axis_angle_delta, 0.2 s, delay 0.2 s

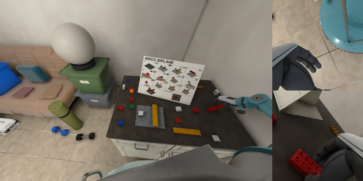R 315 -674 934, 1 1 -100, 100 4 1, 29, tips 15 25 125, 21 68 126, 4 68 125. L -75 280 557, -69 6 -72, -73 -3 69, 52, tips 15 -13 124, 21 -80 125, 4 -80 125. Base. Head -14 47. Camera 108 -19 1500, 66 -17 -73, -25 -97 0

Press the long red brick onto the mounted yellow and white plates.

right position: 0.0 0.0 -0.1; rotation: -0.48 0.85 0.20 0.2; gripper: 1.2; thumb: 0.1 1.5 -0.4; index: -0.1 -0.9 -0.2; middle: 0.0 -0.4 -0.2
left position: 0.0 0.0 0.0; thumb: -0.1 0.0 0.0; index: 0.0 0.0 0.0; middle: 0.0 0.0 0.0
base: 0.0 0.0 0.0
